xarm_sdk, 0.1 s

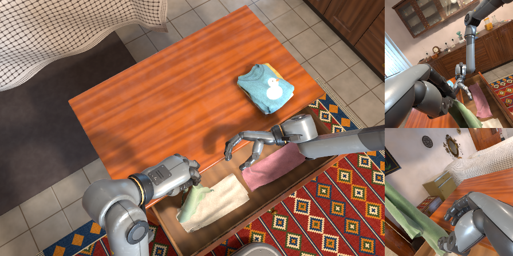R 497 -119 894, -34 86 -39, 93 37 1, 33, tips 17 21 124, 26 71 125, 6 72 125, -15 72 121. L 478 52 1101, -13 -33 -94, -19 94 -30, 0, tips 15 -47 120, 24 -54 124, 6 -57 124, -13 -50 121. Base. Camera 348 119 1834, 31 -18 -93, -53 -85 -1
right.set_servo_cartesian([497.4, -119.1, 894.0, 178.7, -67.0, 113.1])
right.set_gripper_position(296)
right.move_thumb(16.6, 21.5, 123.7)
right.move_index(25.7, 71.4, 124.8)
right.move_middle(5.6, 71.5, 124.6)
right.move_ring(-14.8, 72.0, 121.1)
left.set_servo_cartesian([478.4, 52.4, 1100.6, -162.2, -10.7, -172.0])
left.set_gripper_position(0)
left.move_thumb(15.4, -46.9, 119.7)
left.move_index(24.1, -53.9, 123.9)
left.move_middle(5.6, -56.7, 124.2)
left.move_ring(-12.9, -50.3, 121.3)
base.move(0.0, 0.0, 0.0)

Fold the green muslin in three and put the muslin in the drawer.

right.set_servo_cartesian([498.9, -114.7, 896.5, 179.0, -68.1, 112.8])
right.set_gripper_position(298)
right.move_thumb(16.8, 22.1, 123.7)
right.move_index(25.7, 71.5, 124.8)
right.move_middle(5.6, 71.2, 124.6)
right.move_ring(-14.7, 72.0, 121.1)
left.set_servo_cartesian([481.5, 52.8, 1101.3, -162.0, -10.4, -177.0])
left.move_thumb(20.5, -67.3, 108.6)
left.move_index(23.2, -37.3, 116.0)
left.move_middle(5.6, -47.8, 119.6)
left.move_ring(-12.9, -50.2, 121.3)
base.move(-0.1, 0.0, 0.0)
